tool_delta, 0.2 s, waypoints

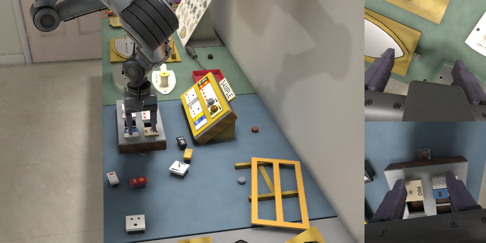R -123 710 1072, 0 100 0, -97 0 -23, 62. L -174 637 1701, 7 99 15, 35 12 -93, 94. Base. Camera 789, 0 54 84, 100 0 0

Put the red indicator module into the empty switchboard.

R557513502500500496500 L500500500500500500500 B500500500
